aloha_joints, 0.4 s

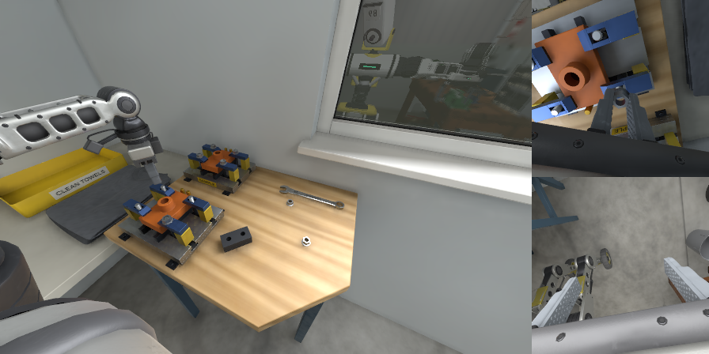R joints 117 100 -94 124 -81 111 -150, 269 -419 206, 0 0 -100, -7 -100 0, 110. L joints 71 92 -68 99 91 -94 156, 347 503 137, 0 0 -100, 52 86 0, 18. Torso joints 429. Base. Camera 118 37 455, 71 34 -61, 43 -90 0
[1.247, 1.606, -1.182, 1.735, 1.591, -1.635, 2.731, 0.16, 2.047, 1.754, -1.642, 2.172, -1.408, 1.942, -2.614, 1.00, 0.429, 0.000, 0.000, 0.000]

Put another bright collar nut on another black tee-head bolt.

[1.224, 1.588, -1.199, 1.730, 1.579, -1.595, 2.740, 0.00, 2.047, 1.755, -1.641, 2.173, -1.408, 1.942, -2.614, 1.00, 0.429, 0.000, 0.000, 0.000]
